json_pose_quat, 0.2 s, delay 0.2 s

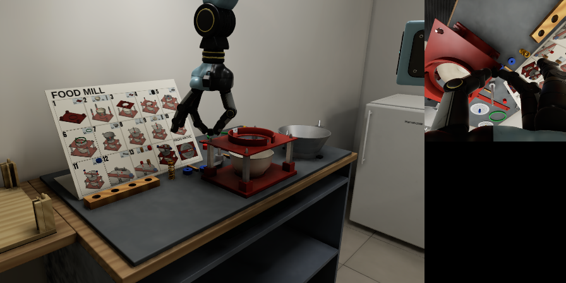R 608 -28 172, 4 1 -100, 95 30 5, 12, tips 0 -20 175, 30 94 176, 0 16 177, -30 95 176. Base. Camera 175 722 393, 47 -83 -29, -87 -50 0
{"arm": {"position": [0.608, -0.028, 0.172], "rotation": [0.014, 0.589, 0.807, 0.018], "gripper": 0.012, "thumb": [0.000, -0.020, 0.175], "index": [0.030, 0.094, 0.176], "middle": [0.000, 0.016, 0.177], "ring": [-0.030, 0.095, 0.176]}, "base": [0.000, 0.000, 0.000]}

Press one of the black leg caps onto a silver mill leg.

{"arm": {"position": [0.608, -0.027, 0.161], "gripper": 0.001, "thumb": [0.000, -0.013, 0.173], "middle": [0.000, 0.005, 0.173], "ring": [-0.030, 0.094, 0.176]}}
